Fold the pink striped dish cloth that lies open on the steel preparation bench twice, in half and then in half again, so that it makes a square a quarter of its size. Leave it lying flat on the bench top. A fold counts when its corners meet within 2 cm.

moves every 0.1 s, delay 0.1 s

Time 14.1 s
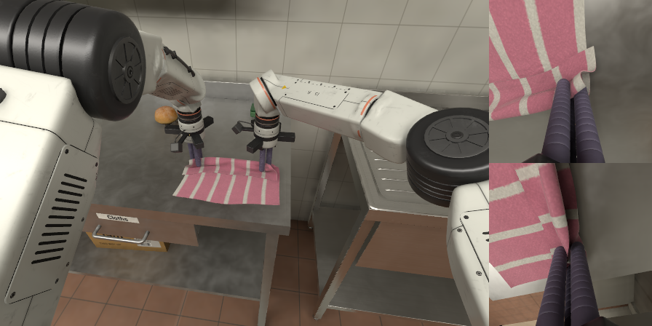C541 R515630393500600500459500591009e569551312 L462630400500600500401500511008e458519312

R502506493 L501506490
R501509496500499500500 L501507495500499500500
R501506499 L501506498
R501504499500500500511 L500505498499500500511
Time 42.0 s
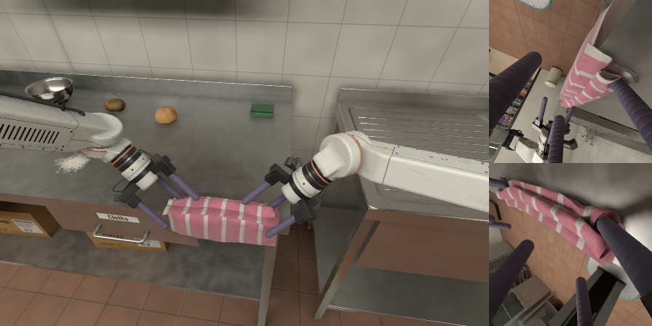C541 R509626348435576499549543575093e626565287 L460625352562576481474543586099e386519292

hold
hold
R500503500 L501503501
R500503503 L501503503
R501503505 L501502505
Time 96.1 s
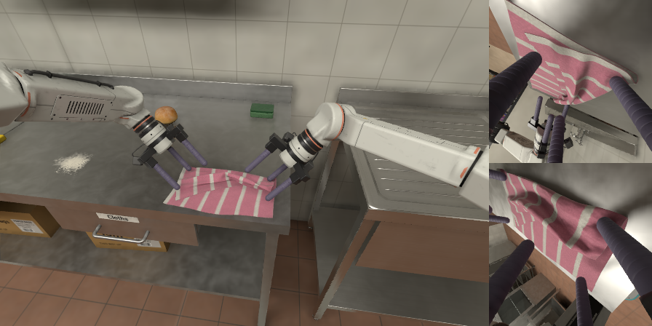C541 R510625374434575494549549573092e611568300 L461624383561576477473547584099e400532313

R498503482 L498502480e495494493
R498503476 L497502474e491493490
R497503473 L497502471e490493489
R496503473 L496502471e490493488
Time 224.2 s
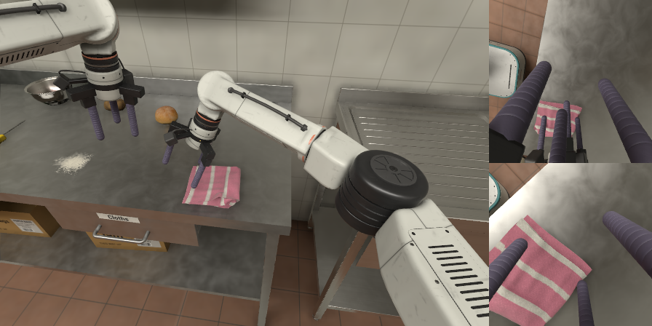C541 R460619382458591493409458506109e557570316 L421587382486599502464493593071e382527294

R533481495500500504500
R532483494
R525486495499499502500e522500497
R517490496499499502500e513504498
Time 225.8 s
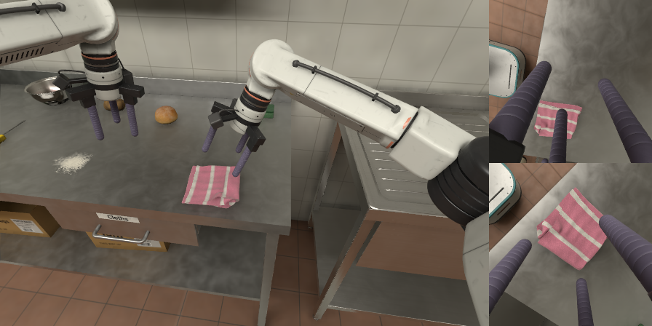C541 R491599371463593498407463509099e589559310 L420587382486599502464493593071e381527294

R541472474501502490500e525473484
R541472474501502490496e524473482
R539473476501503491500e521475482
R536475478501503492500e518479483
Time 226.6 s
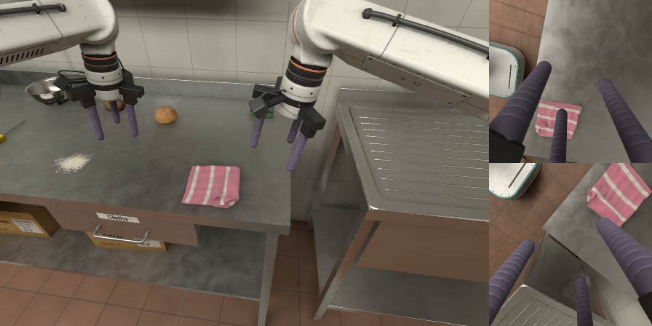C541 R517582355483598503403482514091e605541296 L420587382486599502464493593071e381527294

R501499499
hold
R500500498500500500494
R494505495500500499500
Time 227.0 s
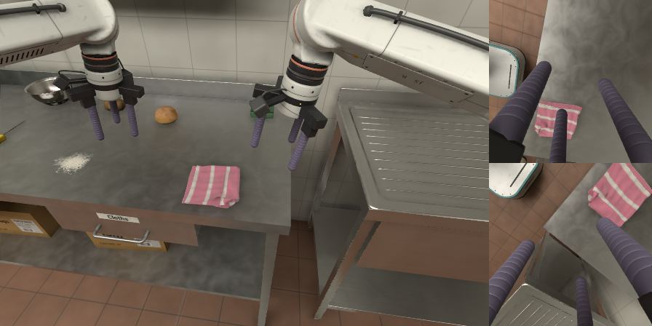C541 R517582355483598503402483514089e605541296 L420587382486599502464493593071e381527294

R486511491500500498486
R475518486500500497500e485504510
R468524482500500497488e480505513
R463528479499500496500e476504514
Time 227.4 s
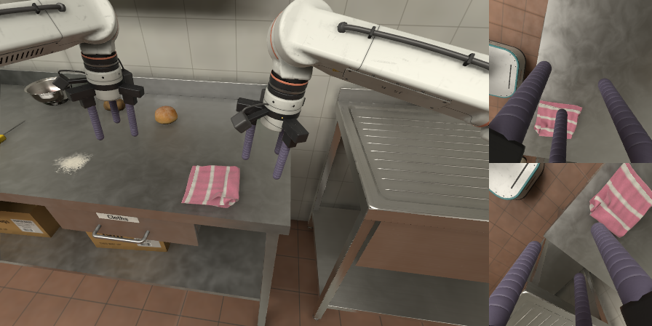C541 R507590350487599502402487514063e599541300 L420586382486599502464493593071e381527294

R461528478499500496489e471503515
R460530478500500496500e468504515
R461530478500500496489e466505514
R462530478500500497500e464506513
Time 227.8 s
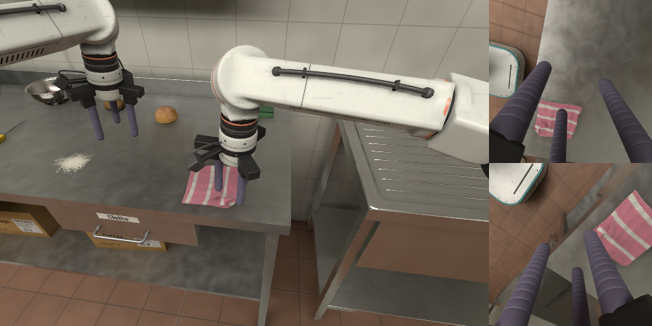C541 R489603341494600501401494514040e585542306 L420587382486599502464493593071e381527294

R463531480500500497492e464509512
R467533483500500497500e465513512
R472537487500500498495e469517511
R479539491500500499500e475522510
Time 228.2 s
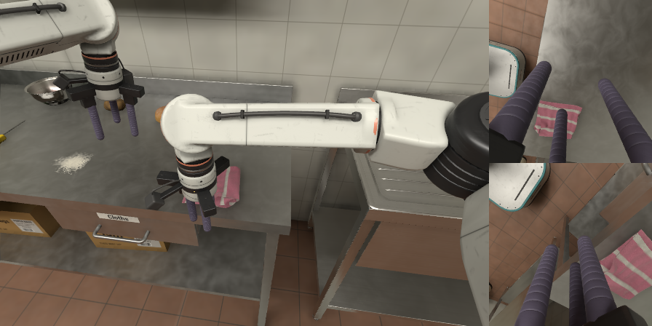C541 R474619334500600501401499514027e570547311 L420587382486599502464493593071e381527294

R484540495500500500497e481526509
R488541498e486525507
R492541500500500500497e488525506
R493540501e489529506
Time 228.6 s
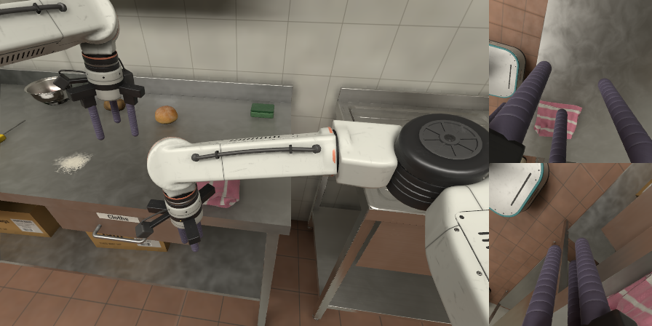C541 R468637333501600500401501514021e563557314 L421586382486599502464493593071e381527294

R493538502e490529505
R495531501
R497521500 L501499499
R499510500
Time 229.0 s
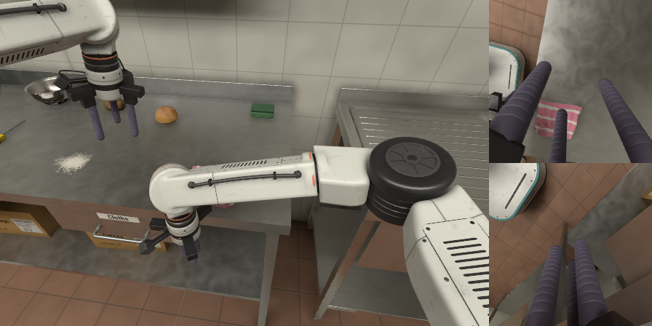C541 R465652334501600500401501514021e559566315 L421587382486599502464493593071e382527294

hold
hold
hold
hold
R502490499
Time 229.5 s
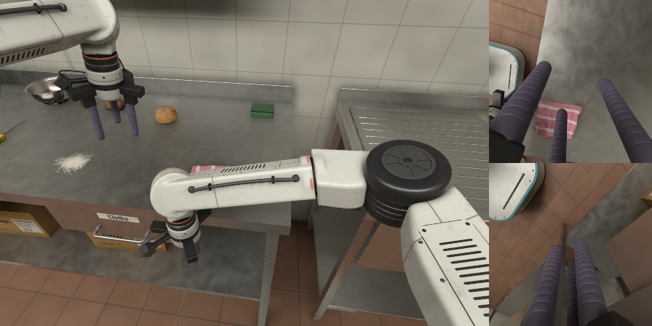C541 R465653334500600500401500514021e559566316 L421587382486599502464493593071e382527294

R504479498500500500507e505492499
R507468497e508486498
R508460496500500500513e509477496
R508454496e509474495
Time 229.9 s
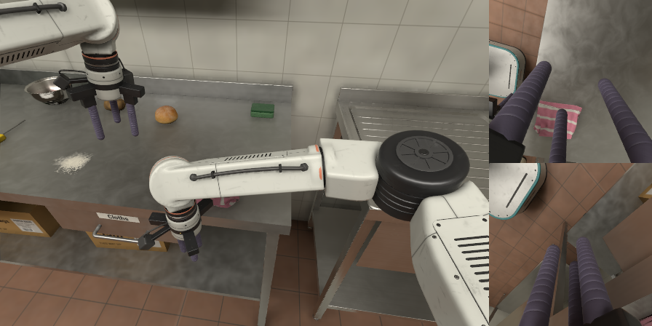C541 R468640333500600500401500514034e563558314 L421586382486599502464493593071e382527294

R509453496500500500508e509474494
R513454496e512474493
R517455495500500500510e514476492
R523458495e520477490
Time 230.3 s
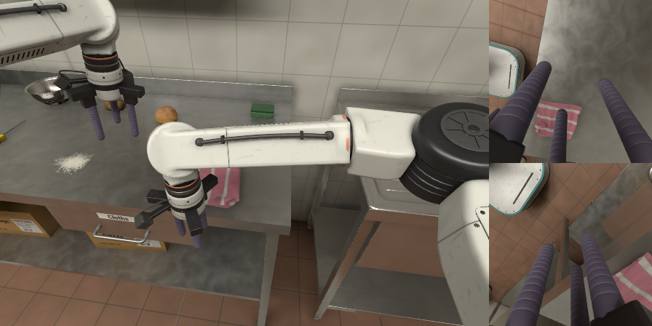C541 R473620332500600501401500514052e569546311 L421587382486599502464493593071e382527294

R528461494499500500511e524479489
R533464494e528482488
R536467494500500499512e530483486
R537468494e529485485
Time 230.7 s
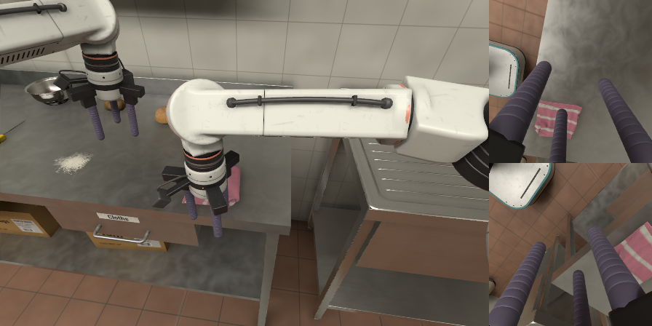C541 R486604329500600501401499514076e582537305 L420587382486599502464493593071e381527294

R537468494499500499510e530486483
R536470494e528488483
R533473495499500500504
R525479496
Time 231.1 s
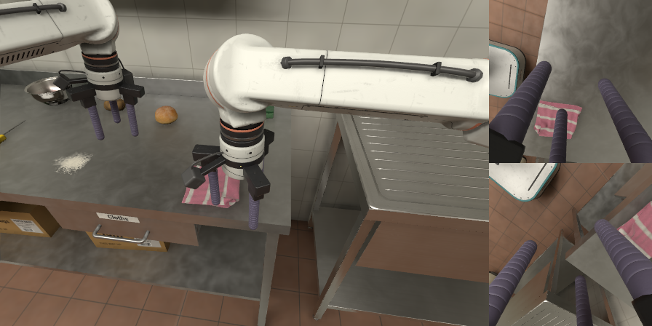C541 R501590327499600501401499514090e595531297 L420587382486599502464493593071e381527294

R517486496500500499500
R509493498
hold
hold
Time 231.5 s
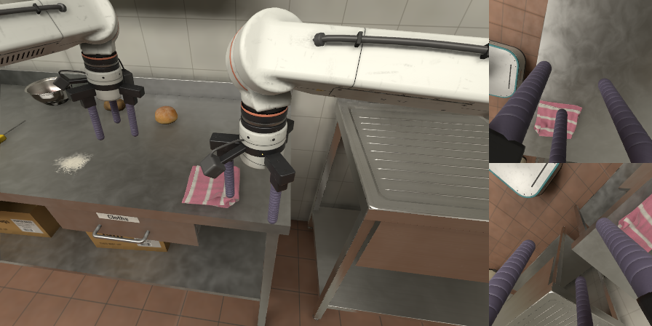C541 R506587327500600501401500514090e599529294 L420587382486599502464493593071e381527294

hold
R501499498
hold
hold
hold
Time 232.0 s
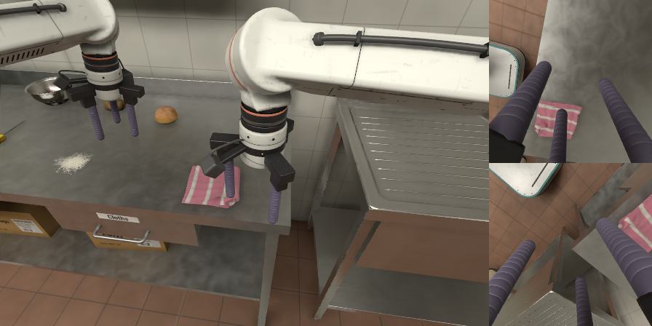C541 R506587327500600501401500514090e598529294 L420587382486599502464493593071e381527294

hold
hold
hold
hold
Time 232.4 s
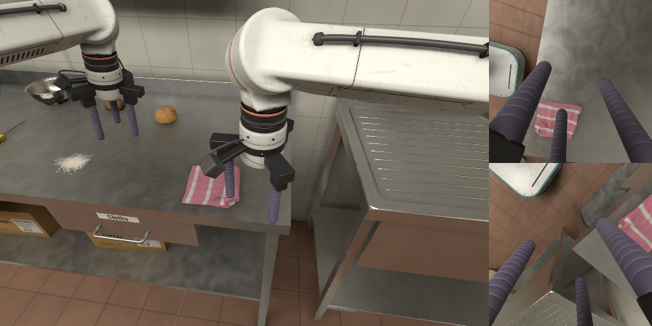C541 R506587327500600501401500514090e598529294 L420587382486599502464493593071e381527294

hold
hold
hold
hold
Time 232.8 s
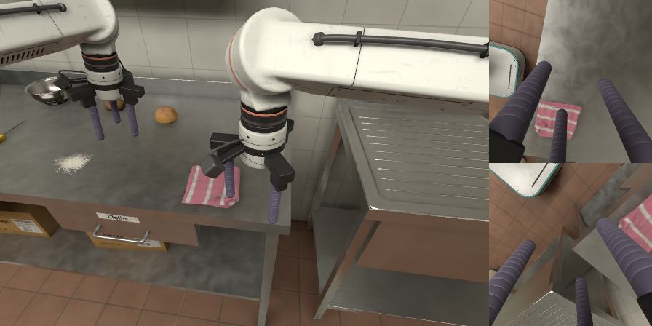C541 R506587327500600501401500514090e598529294 L420587382486599502464493593071e381527294

done
